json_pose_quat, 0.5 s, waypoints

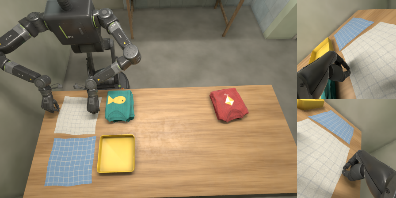R 527 -169 43, 3 3 -100, 99 -11 3, 0, tips 15 38 124, 17 52 126, 6 43 71, -10 41 62, -22 40 57. L 551 86 42, 3 -4 -100, -99 11 -4, 0, tips 14 -39 124, 17 -54 125, 6 -44 71, -10 -41 63, -21 -40 57. Base. Camera 969 443 1074, -42 2 -91, 7 100 -1
{"right": {"position": [0.527, -0.169, 0.043], "rotation": [0.001, -0.745, -0.667, -0.022], "gripper": 0.000, "thumb": [0.015, 0.038, 0.124], "index": [0.017, 0.052, 0.126], "middle": [0.006, 0.043, 0.071], "ring": [-0.010, 0.041, 0.062], "little": [-0.022, 0.040, 0.057]}, "left": {"position": [0.551, 0.086, 0.042], "rotation": [0.001, 0.667, -0.745, 0.026], "gripper": 0.000, "thumb": [0.014, -0.039, 0.124], "index": [0.017, -0.054, 0.125], "middle": [0.006, -0.044, 0.071], "ring": [-0.010, -0.041, 0.063], "little": [-0.021, -0.040, 0.057]}, "base": [0.000, 0.000, 0.000]}

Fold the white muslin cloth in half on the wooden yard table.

{"right": {"position": [0.534, -0.168, 0.040], "rotation": [0.008, -0.745, -0.666, -0.014], "gripper": 0.004, "thumb": [0.015, 0.035, 0.124], "index": [0.016, 0.059, 0.126], "middle": [0.006, 0.044, 0.074], "ring": [-0.010, 0.040, 0.065], "little": [-0.021, 0.039, 0.060]}, "left": {"position": [0.559, 0.085, 0.039], "rotation": [0.008, 0.667, -0.745, 0.019], "gripper": 0.010, "thumb": [0.014, -0.030, 0.124], "index": [0.015, -0.063, 0.126], "middle": [0.006, -0.044, 0.074], "ring": [-0.010, -0.040, 0.065], "little": [-0.021, -0.039, 0.060]}}
